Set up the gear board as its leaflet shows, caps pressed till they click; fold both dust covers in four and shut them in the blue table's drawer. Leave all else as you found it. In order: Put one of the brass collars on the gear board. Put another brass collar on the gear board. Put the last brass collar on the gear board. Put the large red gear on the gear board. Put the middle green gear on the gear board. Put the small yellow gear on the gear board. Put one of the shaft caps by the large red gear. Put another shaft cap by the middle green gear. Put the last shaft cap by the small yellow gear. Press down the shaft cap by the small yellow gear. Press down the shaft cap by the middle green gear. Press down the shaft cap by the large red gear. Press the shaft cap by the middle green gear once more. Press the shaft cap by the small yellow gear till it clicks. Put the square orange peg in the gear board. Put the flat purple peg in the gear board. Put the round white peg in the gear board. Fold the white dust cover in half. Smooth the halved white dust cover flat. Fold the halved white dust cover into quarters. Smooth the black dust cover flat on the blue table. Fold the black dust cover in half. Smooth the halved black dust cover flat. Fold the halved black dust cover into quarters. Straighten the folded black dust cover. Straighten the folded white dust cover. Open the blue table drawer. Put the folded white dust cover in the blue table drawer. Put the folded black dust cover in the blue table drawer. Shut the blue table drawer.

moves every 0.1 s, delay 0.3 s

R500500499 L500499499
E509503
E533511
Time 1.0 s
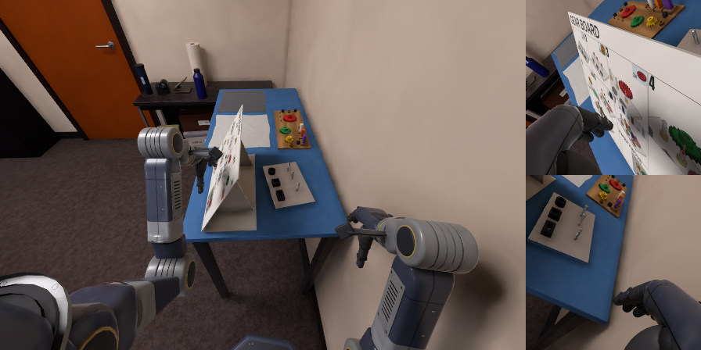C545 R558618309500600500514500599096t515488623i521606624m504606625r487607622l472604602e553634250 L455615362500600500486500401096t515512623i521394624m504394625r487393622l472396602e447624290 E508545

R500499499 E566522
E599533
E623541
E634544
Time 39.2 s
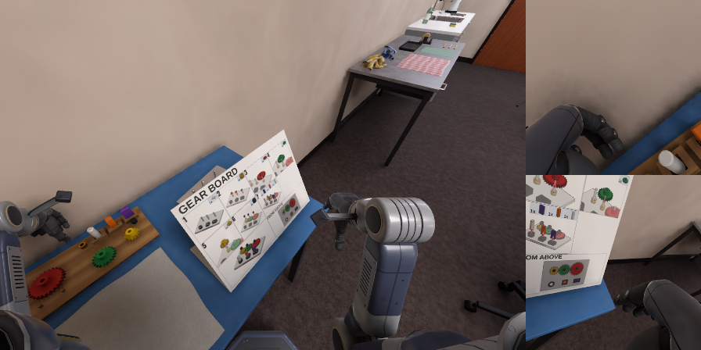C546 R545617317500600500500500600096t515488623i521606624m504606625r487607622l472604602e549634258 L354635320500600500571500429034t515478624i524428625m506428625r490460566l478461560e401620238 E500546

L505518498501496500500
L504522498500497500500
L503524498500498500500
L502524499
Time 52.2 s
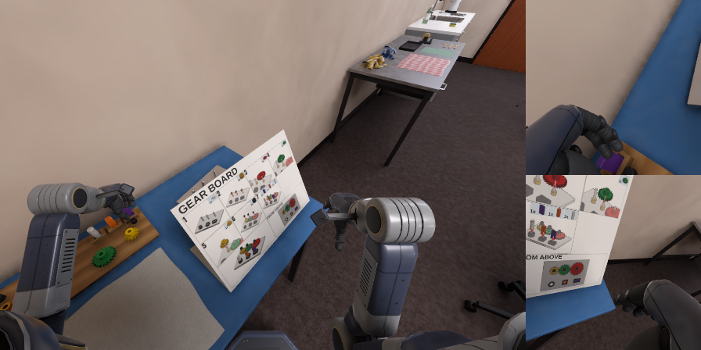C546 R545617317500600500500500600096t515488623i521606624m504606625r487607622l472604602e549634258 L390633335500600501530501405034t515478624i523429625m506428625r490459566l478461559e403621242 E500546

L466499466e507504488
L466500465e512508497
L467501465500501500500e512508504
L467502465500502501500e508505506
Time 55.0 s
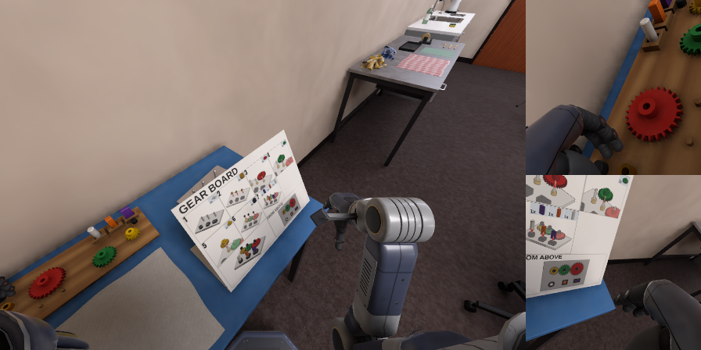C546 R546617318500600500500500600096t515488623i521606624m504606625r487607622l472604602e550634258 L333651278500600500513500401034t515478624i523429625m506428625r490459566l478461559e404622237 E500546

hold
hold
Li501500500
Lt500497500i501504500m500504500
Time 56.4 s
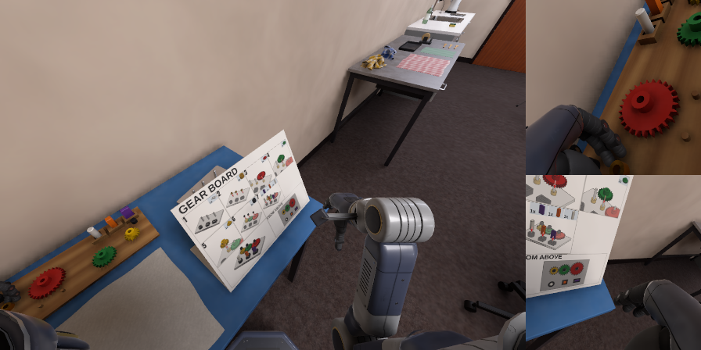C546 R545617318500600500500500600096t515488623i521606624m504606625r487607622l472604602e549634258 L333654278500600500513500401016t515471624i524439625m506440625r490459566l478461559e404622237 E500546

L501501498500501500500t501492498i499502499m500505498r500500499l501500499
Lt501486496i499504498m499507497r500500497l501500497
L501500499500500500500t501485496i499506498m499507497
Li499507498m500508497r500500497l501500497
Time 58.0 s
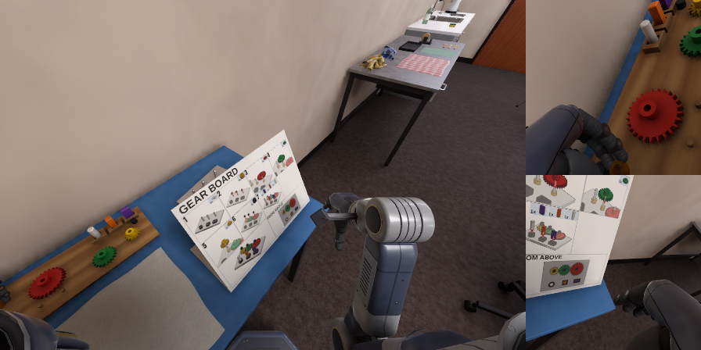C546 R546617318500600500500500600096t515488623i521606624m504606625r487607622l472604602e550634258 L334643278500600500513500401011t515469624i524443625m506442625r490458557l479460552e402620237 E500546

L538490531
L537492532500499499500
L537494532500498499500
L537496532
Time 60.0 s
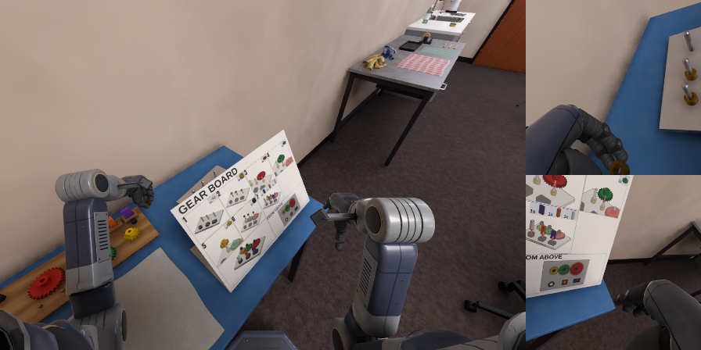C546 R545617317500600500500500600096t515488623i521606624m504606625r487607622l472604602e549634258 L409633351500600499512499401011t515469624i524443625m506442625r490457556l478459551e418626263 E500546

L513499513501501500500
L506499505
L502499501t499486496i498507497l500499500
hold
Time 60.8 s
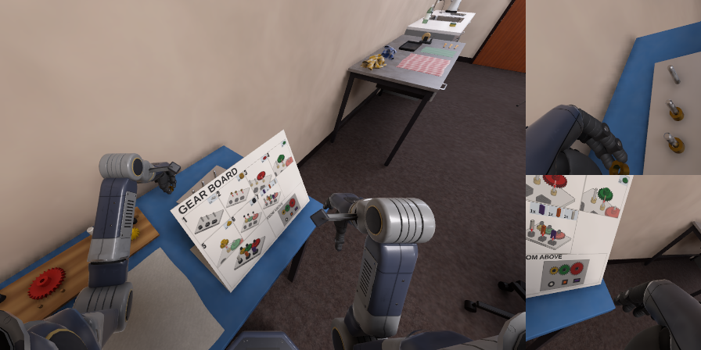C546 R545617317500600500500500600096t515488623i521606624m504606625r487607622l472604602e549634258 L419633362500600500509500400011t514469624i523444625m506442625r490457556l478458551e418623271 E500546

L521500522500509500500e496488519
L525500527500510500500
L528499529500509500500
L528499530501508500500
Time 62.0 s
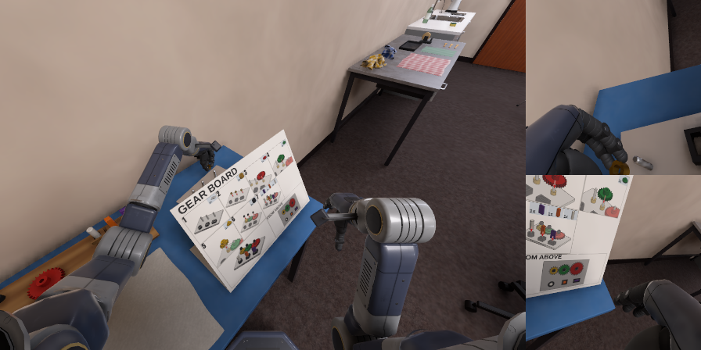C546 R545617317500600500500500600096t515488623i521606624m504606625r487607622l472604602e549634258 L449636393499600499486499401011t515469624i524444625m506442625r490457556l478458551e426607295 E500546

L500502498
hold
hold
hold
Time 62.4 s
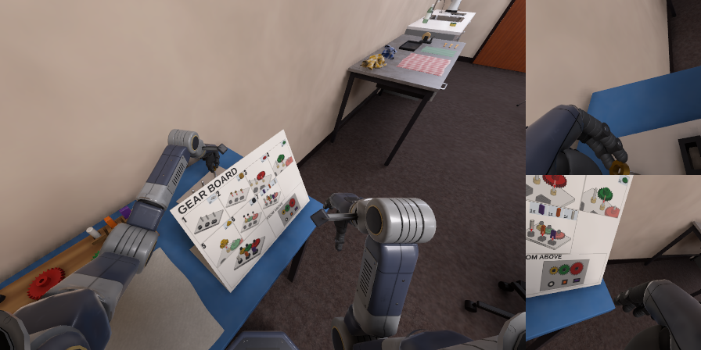C546 R545617317500600500500500600096t515488623i521606624m504606625r487607622l472604602e549634258 L450640395500600500486500401011t515469624i524444625m506442625r490457556l478458551e427608296 E500546

L500500499
L500502498
L500504498
L500505499
L500506499
L500505499
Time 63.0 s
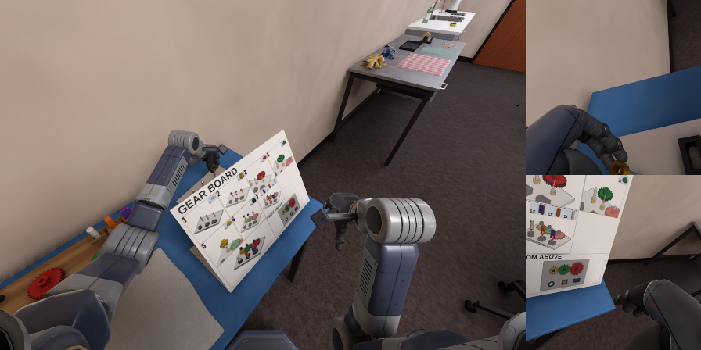C546 R545617317500600500500500600096t515488623i521606624m504606625r487607622l472604602e549634258 L450641394500600500486500401011t515469624i524444625m506442625r490457556l478458551e427608295 E500546

L500504499
L500503499
hold
hold
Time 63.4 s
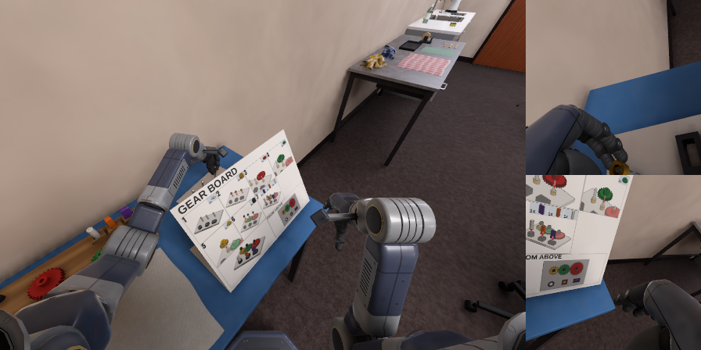C546 R545617317500600500500500600096t515488623i521606624m504606625r487607622l472604602e549634258 L450643395500600500486500401011t515469624i524444625m506442625r490457556l478458551e427609295 E500546

hold
L501501498
L501503498500501499500
L500505499
L500508499
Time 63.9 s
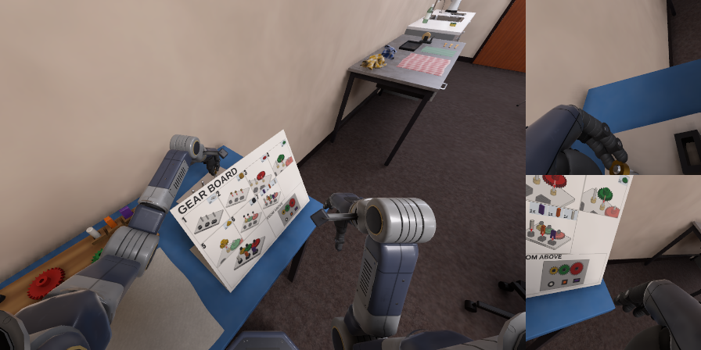C546 R545617317500600500500500600096t515488623i521606624m504606625r487607622l472604602e549634258 L450644395499600500486500401011t515469624i524444625m506442625r490457556l478458551e428609294 E500546

L501510499
L501510498
L501510498
L501509498
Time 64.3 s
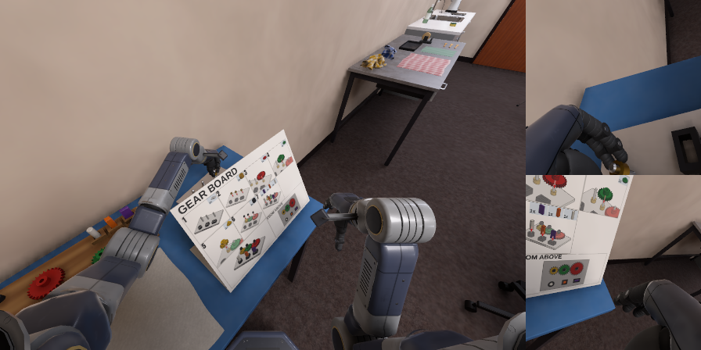C546 R545617317500600500500500600096t515488623i521606624m504606625r487607622l472604602e549634258 L450647394500600500485500401011t515469624i524444625m506442625r490457556l478458551e428610294 E500546

L501506498
L501504498
hold
hold
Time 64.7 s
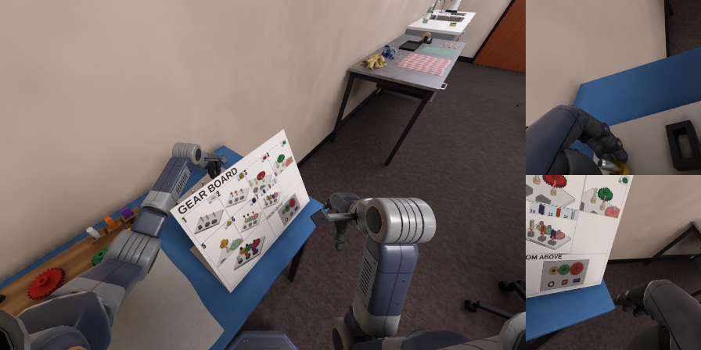C546 R545617317500600500500500600096t515488623i521606624m504606625r487607622l472604602e549634258 L450651394500600500486500401011t515469624i524443625m506442625r490457556l478458551e429611293 E500546

hold
Lt500493498i499504499m500503499
Lt500501500i500501500m500501500
Lt500502500i500499500m500499500
Lt500503500i500497500m500498500
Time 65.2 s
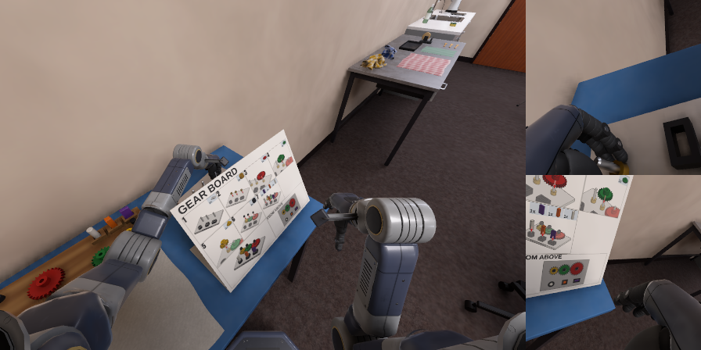C546 R545617317500600500500500600096t515488623i521606624m504606625r487607622l472604602e549634258 L450652394500600500486500401012t515469624i524443625m506441626r490457556l478458551e429611293 E500546

Lt500503500i500496500m500496500
Lt500507500i500490500m500490500r500501502l500501501
Lt501511500i500485500m500483499r500503503l501503503
Lt501508500m500483499r500502506l500501504
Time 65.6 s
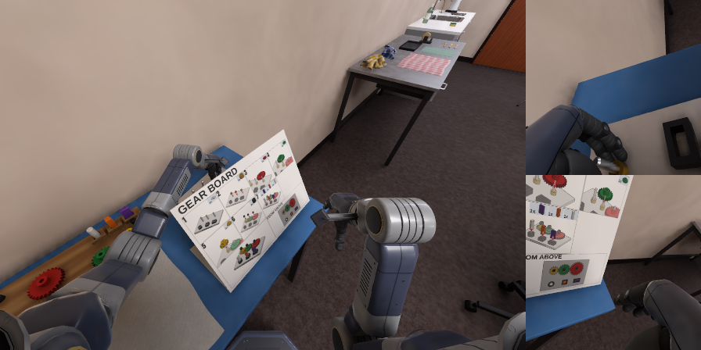C546 R545617317500600500500500600096t515488623i521606624m504606625r487607622l472604602e549634258 L450652394500600500486500401018t514472624i524440625m506439626r490457556l478458551e429611293 E500546

Lm500491499r500501504l500501503
Li500496500m501500500l501501505
Lm500504501r500500502
Lr500500502l501500503
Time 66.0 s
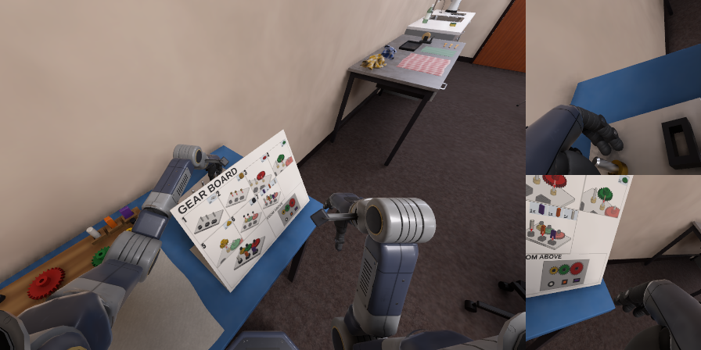C546 R545617317500600500500500600096t515488623i521606624m504606625r487607622l472604602e549634258 L450652394500600500485500401043t515482624i524426625m506421625r490460561l478460555e429611293 E500546

Lt500499500r500500502
Li500501500m500501500r500500502l500500501
Lr500500502
L500496499
L500489499r500500501
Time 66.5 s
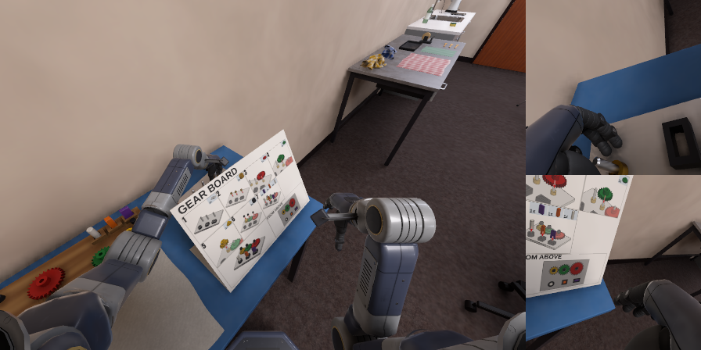C546 R545617317500600500500500600096t515488623i521606624m504606625r487607622l472604602e549634258 L450652394500600500486500401042t515481624i524424625m506425625r490460565l479461559e429611293 E500546

L500478499e495492505
L499466498
L492463491499499500500
L482471479499497500500
L473481470500496500500
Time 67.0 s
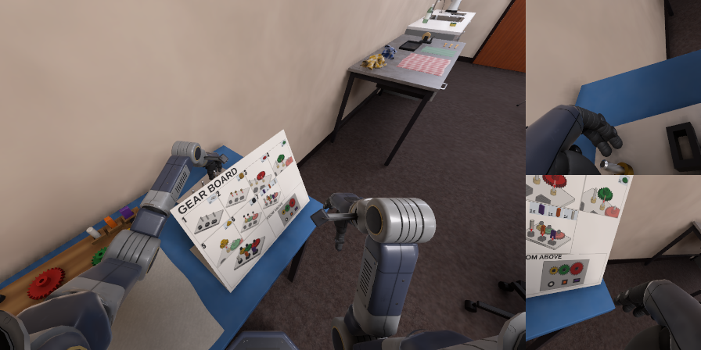C546 R545617317500600500500500600096t515488623i521606624m504606625r487607622l472604602e549634258 L450646394500600500485500401042t515481624i524425625m506425625r490460566l479461559e427609294 E500546

L468489466500495500500
L466494465499494500500
L466496465499493500500
L466497465499493500500
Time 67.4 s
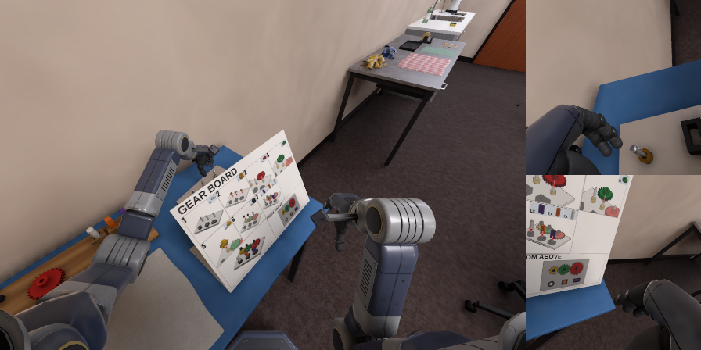C546 R545617317500600500500500600096t515488623i521606624m504606625r487607622l472604602e549634258 L441635385500600500490500400041t515481624i524425625m506425625r490460566l479461559e421613287 E500546

L466498465499494500500
L466499464500494500500e493512474
L465499464500493500500
L465499465499493500500
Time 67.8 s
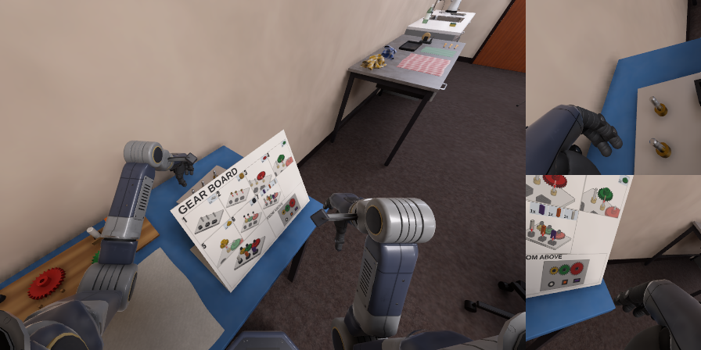C546 R545617317500600500500500600096t515488623i521606624m504606625r487607622l472604602e549634258 L426633370500600500500500400041t515481624i524425625m506425625r490460566l479461559e418620275 E500546

L466499465499494501500
L466499465499494501500
L466500465499493500500
L466500466500493500500
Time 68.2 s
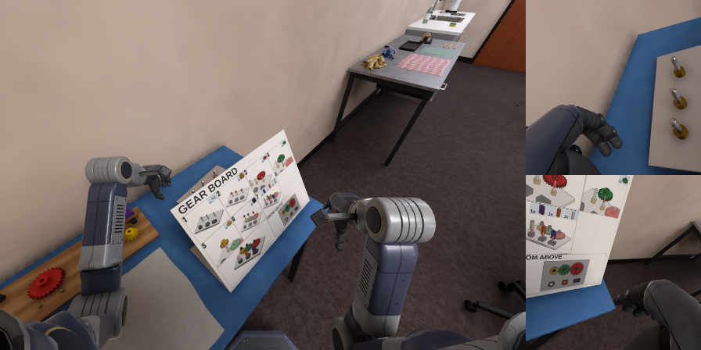C546 R545617317500600500500500600096t515488623i521606624m504606625r487607622l472604602e549634258 L411632355500600500510500401041t515481624i524425625m506425625r490460566l479461559e417625264 E500546

L466500466500493500500
L465500466499493500500
L465500466499493500500
L466500466500493500500
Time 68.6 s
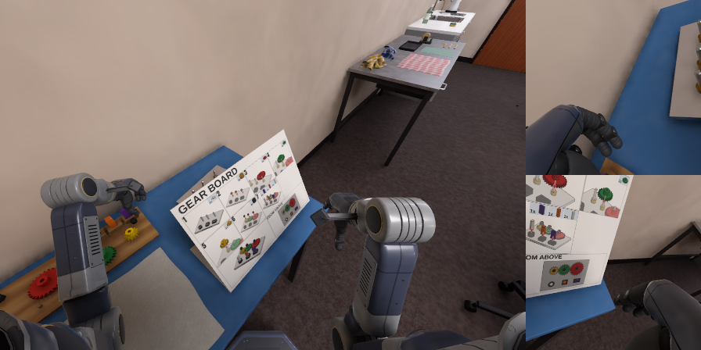C546 R545617317500600500500500600096t515488623i521606624m504606625r487607622l472604602e549634258 L396633340500600500520500402041t515481624i524425625m506425625r490460566l479461559e419629255 E500546

L466500466500493500500
L465500466499493501500e496500488
L465501467499493501500
L466501466500493500500
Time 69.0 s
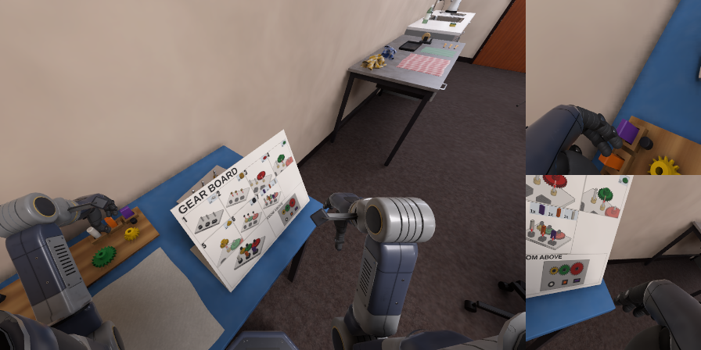C546 R545617317500600500500500600096t515488623i521606624m504606625r487607622l472604602e549634258 L380633325501600500531500405041t515481624i524425625m506425625r490460566l479461559e419630250 E500546

L466502466500494500500
L466503466500494500500
L467503465500495500500
L471508468500496501500
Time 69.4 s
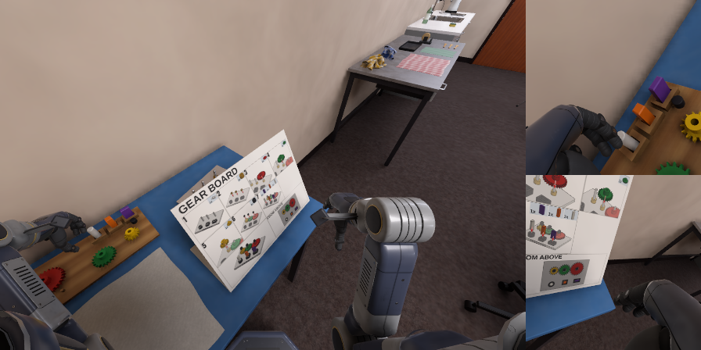C546 R545617317500600500500500600096t515488623i521606624m504606625r487607622l472604602e549634258 L365634310500600500541500409041t515481624i524425625m506425625r490460566l479461559e418630246 E500546

L477517473
L485521481
L493518490
L498512496
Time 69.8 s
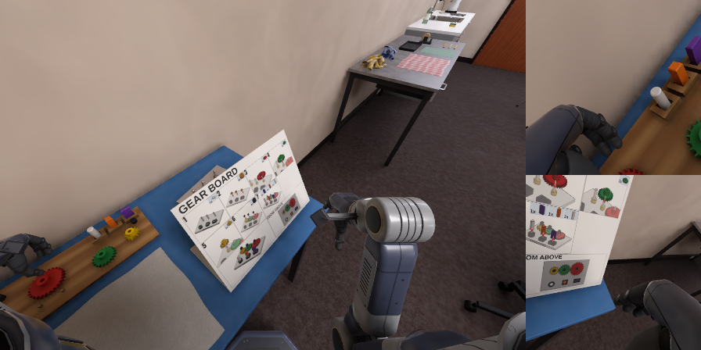C546 R545617317500600500500500600096t515488623i521606624m504606625r487607622l472604602e549634258 L351637297500600500547500412041t515481624i524425625m506425625r490460566l479461559e417629243 E500546

hold
hold
hold
hold
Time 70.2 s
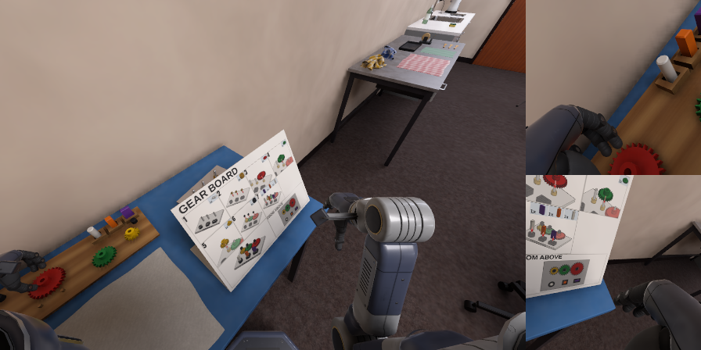C546 R545617317500600500500500600096t515488623i521606624m504606625r487607622l472604602e549634258 L348644293500600500547500412041t515481624i524425625m506425625r490460566l479461559e418630242 E500546

L501502500
L501505500
L501510499
L501513499
L501512499
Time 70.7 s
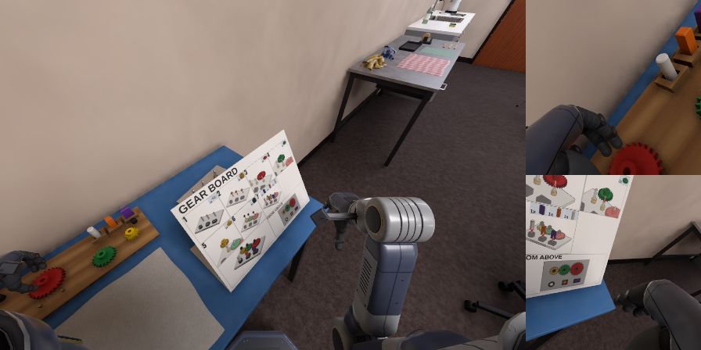C546 R545617317500600500500500600096t515488623i521606624m504606625r487607622l472604602e549634258 L348645293500600500547500412041t515481624i524425625m506425625r490460566l479461559e419630242 E500546

L501508499
hold
hold
hold
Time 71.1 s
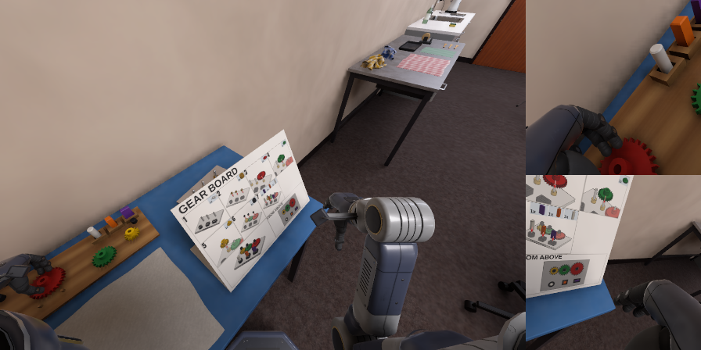C546 R545617317500600500500500600096t515488623i521606624m504606625r487607622l472604602e549634258 L348650293500600500547500412041t515481624i524425625m506425625r490460566l479461559e421631242 E500546

Lt500496500i500505500m500505500
hold
Lt500496500i500505500m500505500
Lt500496500i500505500m500505500
Lt500496500i500505500m500505500
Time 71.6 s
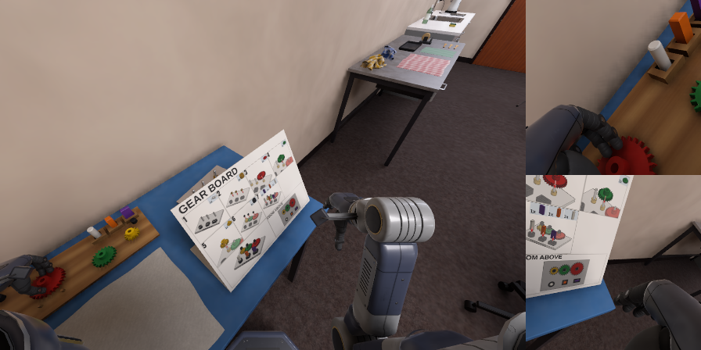C546 R545617317500600500500500600096t515488623i521606624m504606625r487607622l472604602e549634258 L348651293500600500547500412035t515479624i524429625m506429625r490460566l479461559e421631242 E500546

Lt500496500i500505500m500505500
Lt500496500i500505500m500505500
Lt500496500i500505500m500505500
Lt499496500i500505500m500503500
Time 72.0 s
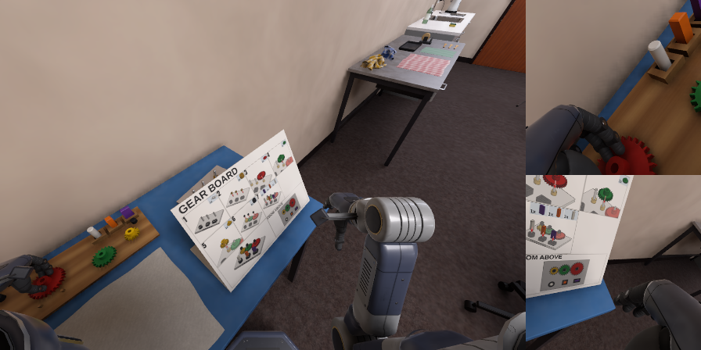C546 R545617317500600500500500600096t515488623i521606624m504606625r487607622l472604602e549634258 L348651293500600500547500412024t515474624i524435625m506435625r490460566l479461559e421631242 E500546

Lt499501500i500506500m500500499
Lt500498499i500501499m500502499
Lt501490498i499503499m500506498r500500499l500500499
Lt502483496i498505498m500508498r500500497l501500497
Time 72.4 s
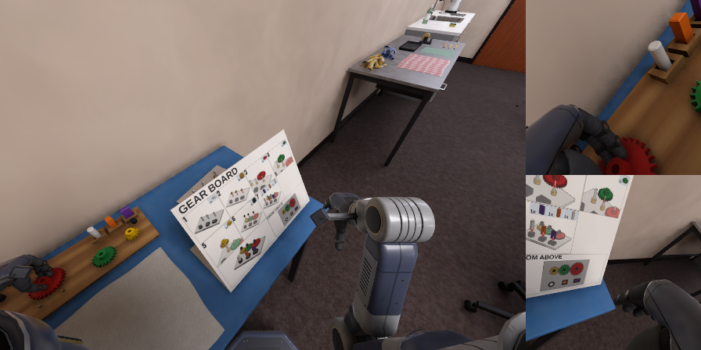C546 R545617317500600500500500600096t515488623i521606624m504606625r487607622l472604602e549634258 L348651293500600500547500412019t515473625i524440626m506437626r490460566l479461559e421631242 E500546

Lm500508497
Lt501485496i499507498r500500497l501499497
Lm500509497r500500497
Lt501484495i499508497r500500497l500500498
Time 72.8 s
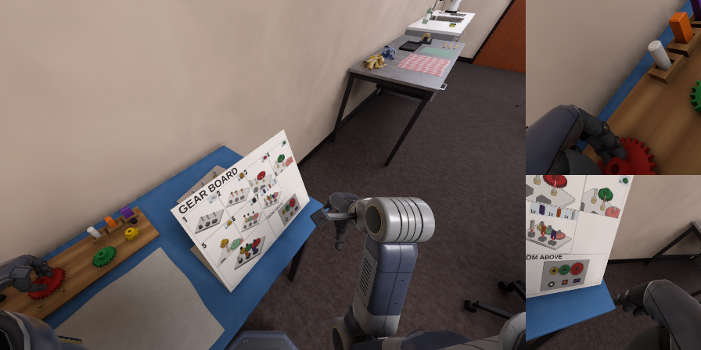C546 R545617317500600500500500600096t515488623i521606624m504606625r487607622l472604602e549634258 L348651293500600500547500412017t516471624i524440626m506438626r490460563l479461557e421631242 E500546

Lr500500497l500500498
Lm499509496l500500498
L501496499t501483495r500499497l500499498
L501489499l500499498
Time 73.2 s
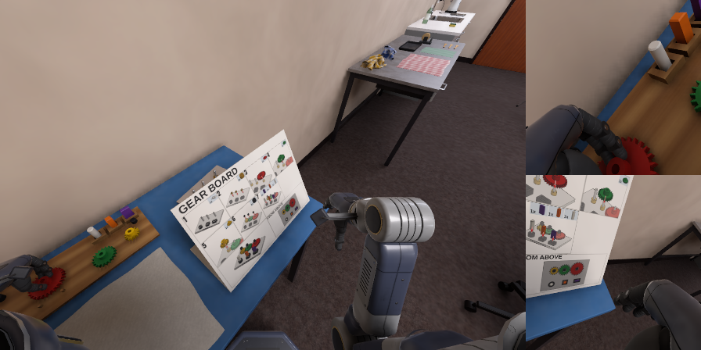C546 R545617317500600500500500600096t515488623i521606624m504606625r487607622l472604602e549634258 L348651293500600500547500412016t516471624i524441625m507438626r490460560l479460554e421631242 E500546

L502478499t501482494
L504466499m500509496r499499499l500499499e486494499
L514463504500501500500i498508497m500510496e488494499
L527470512500504500500t501482494i498509497r500498499
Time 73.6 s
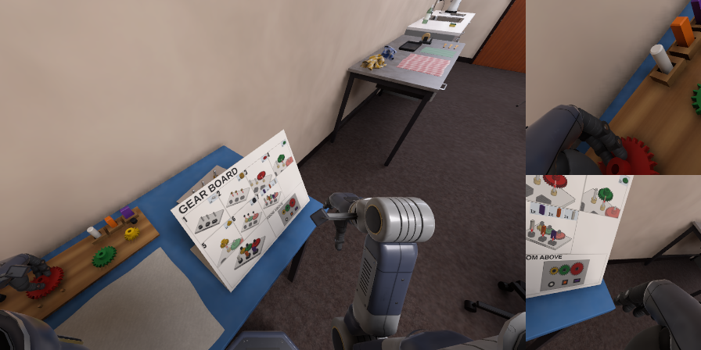C546 R545617317500600500500500600096t515488623i521606624m504606625r487607622l472604602e549634258 L348646293500600500547500412016t516471624i524441625m506438626r490459557l479459552e420631242 E500546

L536479519500506499500t501480494
L539486524500508499500
L538490526501508500500
L538493527501508500500m500511495
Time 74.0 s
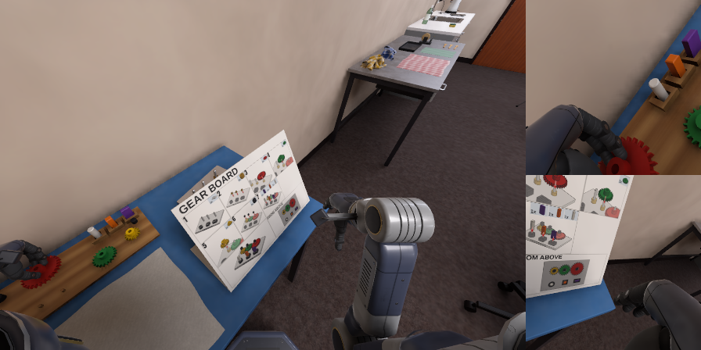C546 R545617318500600500500500600096t515488623i521606624m504606625r487607622l472604602e549634258 L358634298500600500543500410016t516470624i524441625m506438626r490458556l478459551e418630243 E500546

L537495529500509499500
L535497531500509499500
L533498533500509500500
L533498534500510500500
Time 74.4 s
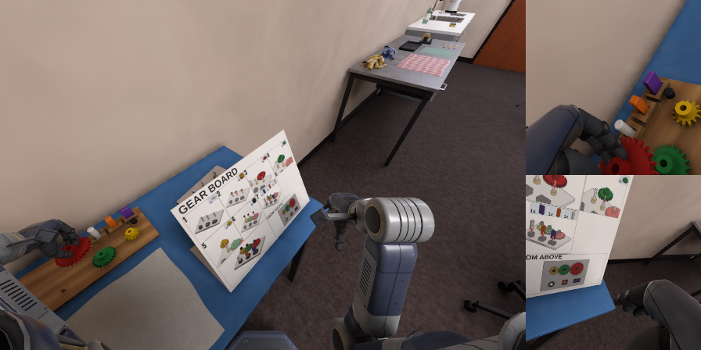C546 R545617317500600500500500600096t515488623i521606624m504606625r487607622l472604602e549634258 L376631312500600500529500404016t516470624i524441625m507438626r490457556l478459551e420631246 E500546

L532498534501511500500
L532499534501511500500
L532499534501511500500e491494514
L531499535501511500500
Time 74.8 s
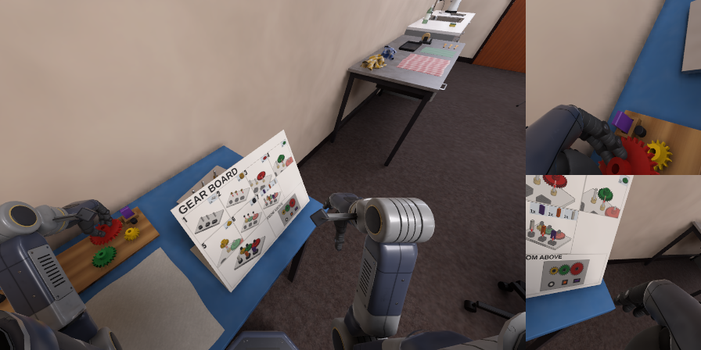C546 R545617317500600500500500600096t515488623i521606624m504606625r487607622l472604602e549634258 L388630326500600500516500401016t516470624i524441625m507438626r490457556l478459551e419630251 E500546

L531499535500510500500
L532499535500510500500
L531498534501510500500
L531498534501508500500
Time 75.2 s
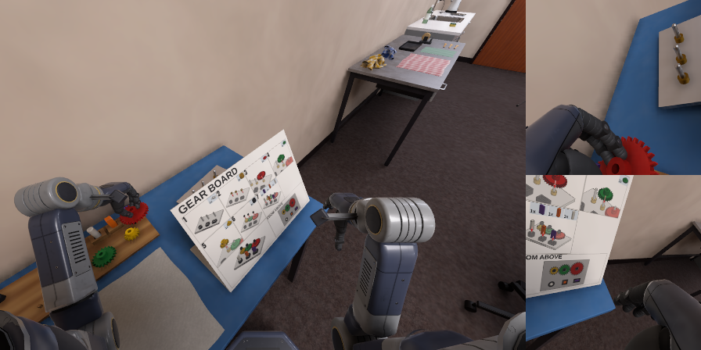C546 R545617317500600500500500600096t515488623i521606624m504606625r487607622l472604602e549634258 L402630341500600499499499400016t516470624i524441625m507438626r490457556l478459551e415627258 E500546

L532498535501507500500
L532499535501507500500
L532499534501506500500
L531499534501505500500
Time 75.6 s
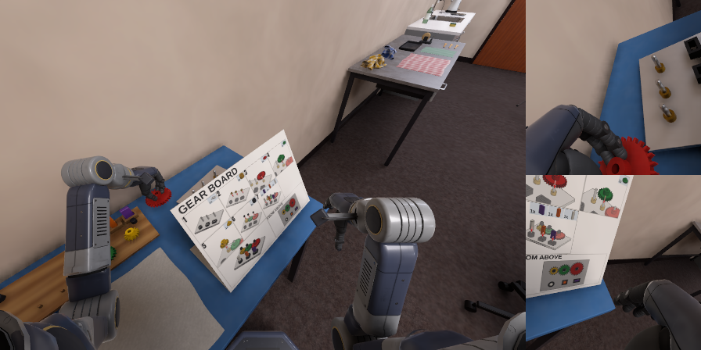C546 R545617317500600500500500600096t515488623i521606624m504606625r487607622l472604602e549634258 L416630357500600500486500401016t516470624i524441625m507438626r490457556l478459551e414622269 E500546

L531500534501504500500
L531500534501503500500
L531500534501503500500e508481528
L531501534
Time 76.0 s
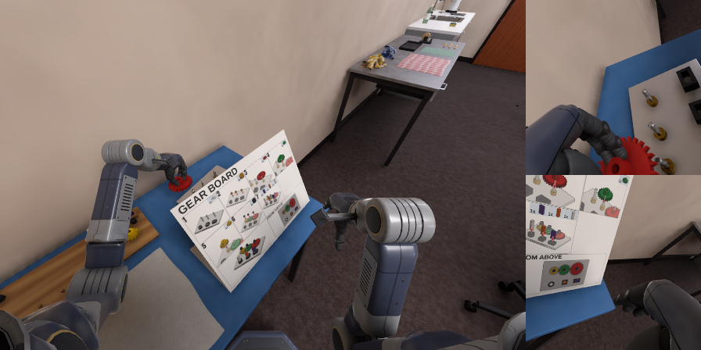C546 R545617317500600500500500600096t515488623i521606624m504606625r487607622l472604602e549634258 L429630373500600500478500402016t516471624i524441625m507438626r490457556l478459551e416616281 E500546

L531503533501501500500
L531505531
L524508523
L512511511
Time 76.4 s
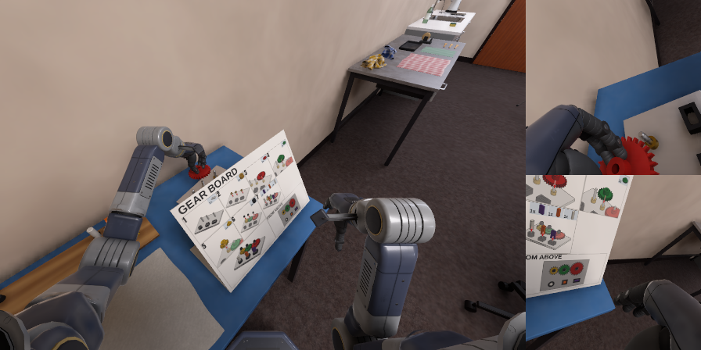C546 R545617317500600500500500600096t515488623i521606624m504606625r487607622l472604602e549634258 L443632388500600500475500403016t516471624i524441625m507438626r490457556l478459551e421608293 E500546

L503510502
hold
L500500499
hold
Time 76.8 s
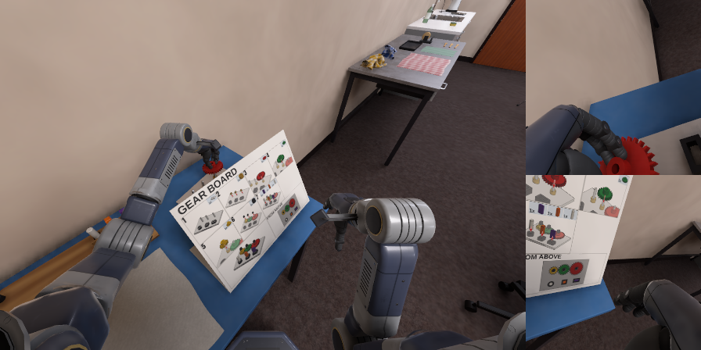C546 R545617317500600500500500600096t515488623i521606624m504606625r487607622l472604602e549634258 L449636395500600500475500403016t516471624i524441625m507438626r490457556l478459551e425605297 E500546

hold
L501501497
L502503496
hold
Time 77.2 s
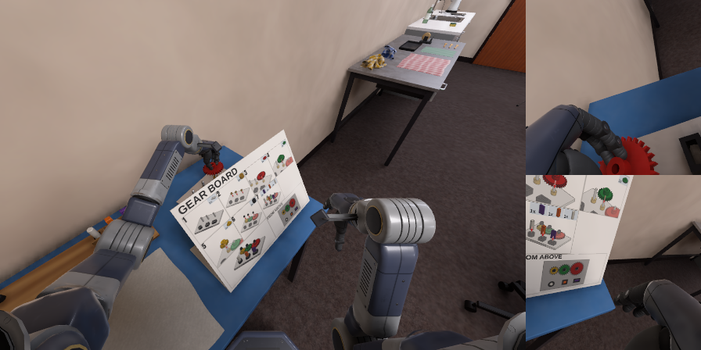C546 R545617317500600500500500600096t515488623i521606624m504606625r487607622l472604602e549634258 L450636395500600500475500403016t516471624i524441625m507438626r490457556l478459551e425605297 E500546

L501500498
L501500499499500500500
hold
hold
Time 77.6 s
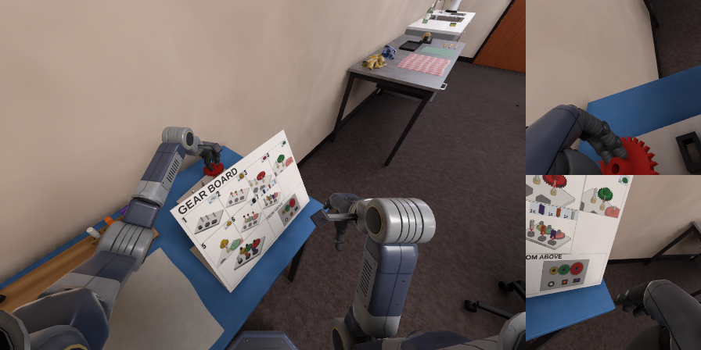C546 R545617317500600500500500600096t515488623i521606624m504606625r487607622l472604602e549634258 L450637394500600501475500403016t516471624i524441625m507438626r490457556l478459551e425606296 E500546

L500499498501501500500
L499499498
L499501498
L500503499
